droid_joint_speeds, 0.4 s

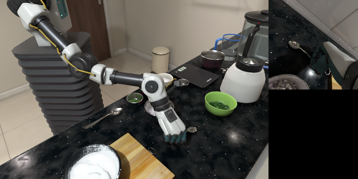R joints 39 18 48 -12 -61 47, 593 -486 9, 0 0 -100, 61 -79 0, 0, tips 18 35 106, 19 53 107, 7 44 66, -10 42 58, -22 41 53. Torso joints 410. Camera 504 -908 544, -9 81 -58, 100 7 -5

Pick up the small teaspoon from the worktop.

[-0.32, -0.02, 0.54, -0.22, -0.58, 0.67, 1.00, 0.000, 0.000, 0.000, 0.000, 0.000, 0.000, 0.000, 0.000, 0.000, 0.000, 0.000, 0.000, 0.000, 0.000, 0.000, 0.000]
